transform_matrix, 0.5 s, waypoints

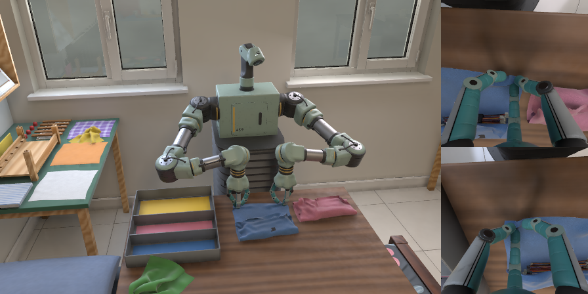R 366 -89 17, 0 0 -100, 53 84 0, 10, tips 0 -7 148, 20 12 146, -7 6 148. L 368 110 16, 0 0 -100, -53 85 -1, 13, tips 0 8 147, 22 -12 147, -8 -5 147. Base. Camera 1643 -266 973, -88 8 -47, 10 100 -2
right matrix: -0.845 0.535 0.002 0.366 0.535 0.845 -0.005 -0.089 -0.005 -0.003 -1.000 0.017; gripper: 0.010; thumb: 0.000 -0.007 0.148; index: 0.020 0.012 0.146; middle: -0.007 0.006 0.148
left matrix: -0.846 -0.533 0.003 0.368 -0.533 0.846 -0.004 0.110 -0.001 -0.006 -1.000 0.016; gripper: 0.013; thumb: 0.000 0.008 0.147; index: 0.022 -0.012 0.147; middle: -0.008 -0.005 0.147
base: 0.000 0.000 0.000

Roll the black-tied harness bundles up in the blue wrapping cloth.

right matrix: -0.845 0.534 0.000 0.366 0.534 0.845 -0.004 -0.087 -0.002 -0.003 -1.000 0.015; gripper: 0.023; thumb: 0.000 0.019 0.130; index: -0.009 -0.005 0.128; middle: 0.025 -0.015 0.120
left matrix: -0.847 -0.531 -0.001 0.367 -0.531 0.847 -0.002 0.110 0.002 -0.002 -1.000 0.013; gripper: 0.000; thumb: 0.000 -0.007 0.140; index: 0.005 -0.003 0.139; middle: 0.010 0.006 0.136
